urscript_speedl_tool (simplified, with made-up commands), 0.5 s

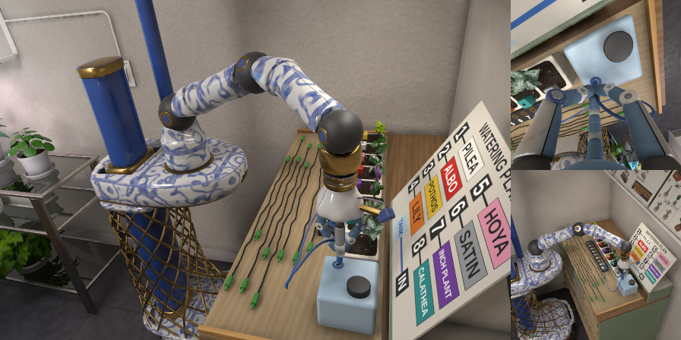R 110 516 557, -1 100 -2, -95 -2 -31, 2, tips 0 -10 145, 8 2 146, -9 2 145. Base. Camera 661, -6 50 87, 99 11 0

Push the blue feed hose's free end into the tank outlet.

speedl(in_tool([0.001, 0.007, 0.000, 0.00, 0.00, 0.00]), a=5)
rq_move(255)
set_thumb([0.000, 0.000, 0.000])
set_index([0.000, 0.000, 0.000])
set_middle([0.000, 0.000, 0.000])
set_base([0.000, 0.000, 0.000])
